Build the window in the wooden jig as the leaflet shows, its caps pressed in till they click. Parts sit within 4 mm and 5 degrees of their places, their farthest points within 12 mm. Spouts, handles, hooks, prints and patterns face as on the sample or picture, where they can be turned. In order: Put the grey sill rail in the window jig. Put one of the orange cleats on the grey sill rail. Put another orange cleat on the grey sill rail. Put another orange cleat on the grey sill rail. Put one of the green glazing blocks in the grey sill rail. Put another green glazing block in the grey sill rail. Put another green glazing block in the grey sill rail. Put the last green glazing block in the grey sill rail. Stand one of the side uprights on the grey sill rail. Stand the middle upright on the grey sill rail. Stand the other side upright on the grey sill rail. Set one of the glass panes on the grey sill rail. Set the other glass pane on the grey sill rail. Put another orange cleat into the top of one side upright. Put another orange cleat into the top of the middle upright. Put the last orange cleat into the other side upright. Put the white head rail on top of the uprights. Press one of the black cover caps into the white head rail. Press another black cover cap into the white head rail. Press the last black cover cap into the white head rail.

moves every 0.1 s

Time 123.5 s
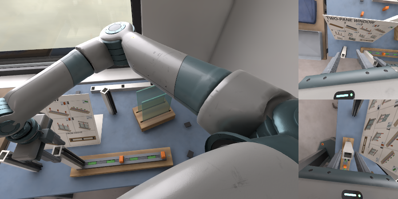C553 R417639296500600500492500600052e482561350 L366608315500600500596500527066e343557235 E470554

R510467507 L497517483500543500500
R519468517 L497517483500544500500
R533469530 L497517483500545500500
R545470542 L497516483500545500500
R554472551 L498517483500545500500
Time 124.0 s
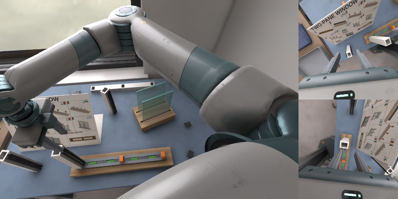C553 R425626304500600500492500600052e491553358 L364615309500600500595499468066e342560228 E470554

R558475555 L497517483500545500500e498503482
R560478556 L497517483500545500500
R560479556e574484531 L497517483500545500500
R561480557e578484527 L497518483500545500500
R561481557 L497518484501545500500
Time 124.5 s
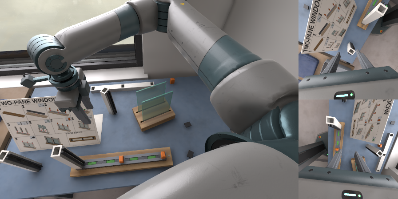C553 R447618326499600500492500600052e519547372 L362623302500600500559499419066e341561220 E470554

R561481557 L497519484501545500500
R560482556 L497520485500544500500
R554483551 L497524486500540500500
R547485544 L498526487500534500500
R536489533 L499527490500523500500
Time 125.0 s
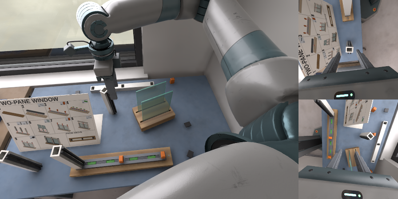C553 R469611347499600499492500600052e549543376 L360631296501600500506500400066e340564213 E470554

R526492523 L499524493500513501500e501506496
R516495514 L500518496e501505500
R510497508 L501512498e500501501
R506498504 L501506500e500501502
R504499502 L502503500e500502502
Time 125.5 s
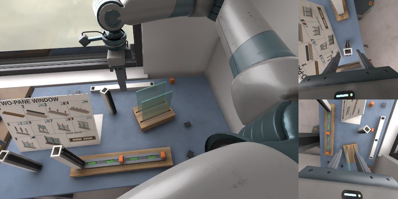C553 R476609353500600500492500600052e558543376 L360639295500600500495500400066e340565212 E470554

hold
hold
L501499499
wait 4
R501499499
L501499499
hold
hold
L501504500500501500500
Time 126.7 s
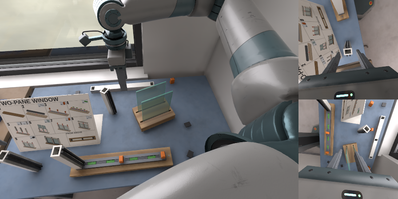C553 R477609354500600500492500600052e559543376 L359639295500600500495500400066e340566212 E470554

R501500499 L501511500500502500500
L501524500
L501534500500502500500
L501538500
L501535500
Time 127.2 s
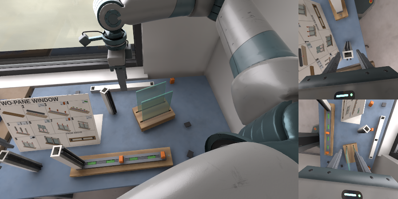C553 R476609354500600500492500600052e559543376 L359650295500600499492499400066e341570213 E470554

L501528500501501500500
L501521499
L501512499
hold
hold
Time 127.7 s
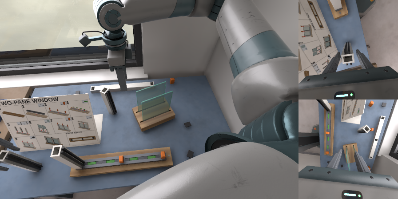C553 R476609354500600500492500600052e559543376 L359657295500600500492500400066e342573213 E470554

L501499500500500500460
L501499500500500500460
L501498500500500500460
L501498499500500500490
L501498499500500500490
L501498499500500500490
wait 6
L502498500
hold
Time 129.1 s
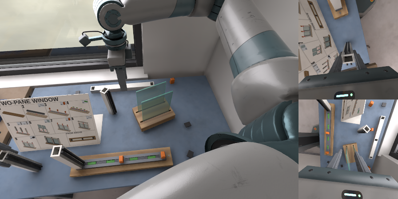C553 R476609354500600500492500600052e559543376 L359657295501600500492500400040e342573213 E470554

hold
L502490500
L503482501
L510472505
L519465510
L534462517500499500500
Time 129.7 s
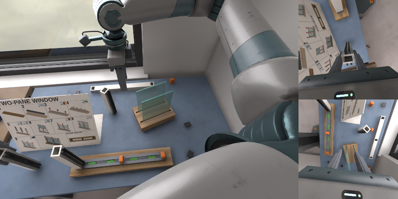C553 R476609354500600500492500600052e559543376 L362651296501600500492500400040e342571214 E470554

L547463524500498500500e502495538
L560468529500497500500e504496548
L569473530500497500500
L575478528500496500500
L579481525500496500500
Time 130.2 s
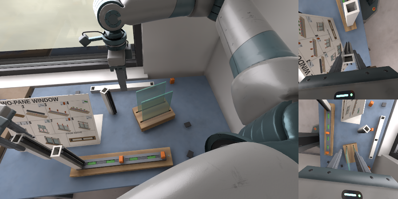C553 R476609354500600500492500600052e558543376 L383639306500600500495500400040e344570231 E470554

L582483520500496499500
L584485515500496499500
L585486509500496499500
L585487504500496500500
L585487498500496500500
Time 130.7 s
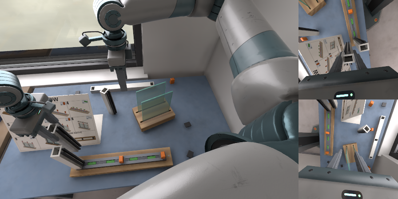C553 R476609353500600500492500600052e558543376 L416634312500600500501500400040e353574256 E470554

L585487493500496500500
L584488487500495499500e538494560
L583489482500495499500e542489560
L579492477e547492557
L575496474500497500500e548492554
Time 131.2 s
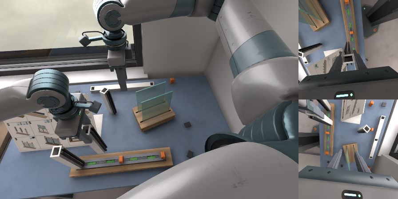C553 R476609353500600500492500600052e558543376 L448630308500600500507500400040e369573281 E470554

L563502475e544491545
L549507479e535495533
L530512485e523503518
L516515491e510510506
L506513495
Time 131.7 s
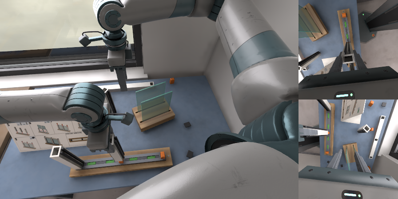C553 R476609353500600500492500600052e558543376 L467633300500600500509500400040e383573293 E470554

L501510498
L500505498
hold
hold
hold
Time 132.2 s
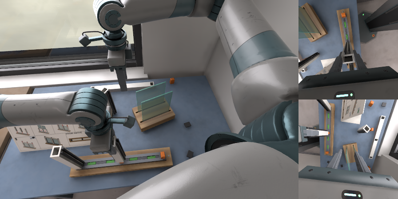C553 R476609353500600500492500600052e558543376 L467636300500600500509500400040e383575293 E470554

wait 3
L499500498
L498500498
hold
hold
L499499498
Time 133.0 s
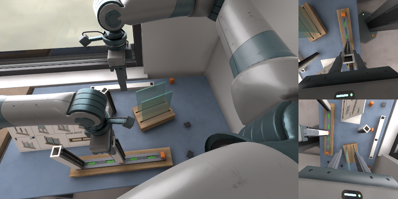C553 R476609353500600500492500600052e558543376 L467636300500600500509500400040e383575293 E470554

L500499498
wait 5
L500500499
L500502499
L500507499
L500511499
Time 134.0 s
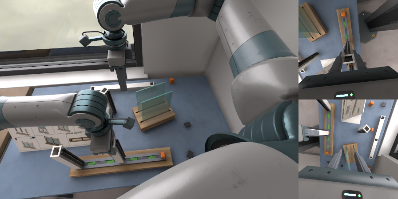C553 R476609353500600500492500600052e558543376 L467638300500600500509500400040e383576293 E470554

L500514499
L500515499
L500516498
L500517498
L500519498
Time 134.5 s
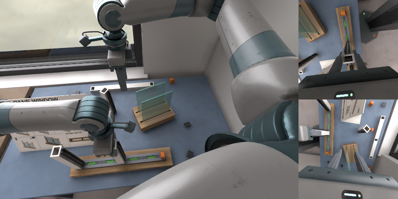C553 R476609354500600500492500600052e558543376 L467644300500600500509500400040e383579292 E470554

L499519498
L499515498
hold
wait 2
L500502498
L500499498
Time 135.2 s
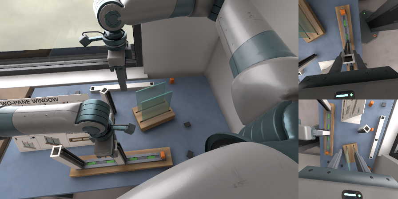C553 R476609354500600500492500600052e558543376 L467647301500600500509500400040e383582290 E470554

hold
L500499498500500500512
hold
hold
hold
hold
